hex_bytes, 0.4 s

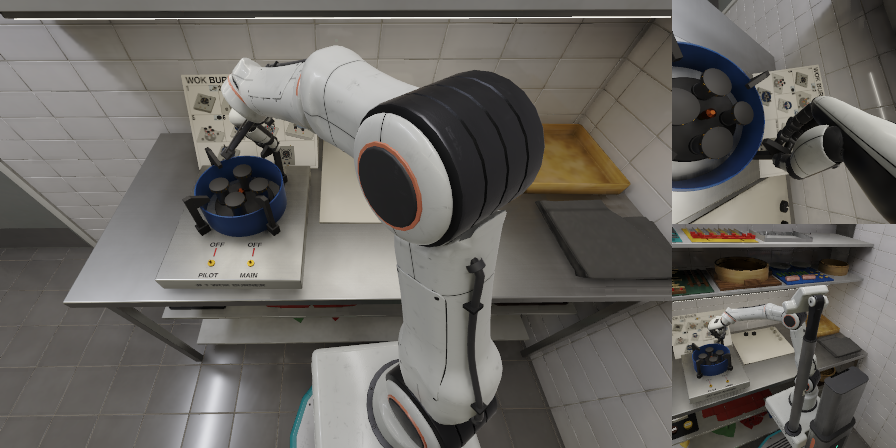R -176 501 655, 30 89 34, -73 -1 69, 6, tips 21 52 177, 34 79 178, 9 79 178, -15 61 79, -31 60 72. Base. Camera 711, 0 80 61, 100 0 0

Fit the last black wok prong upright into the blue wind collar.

82D7FE85B800800800FFF800800800800800800800800800800800800800800800800800800
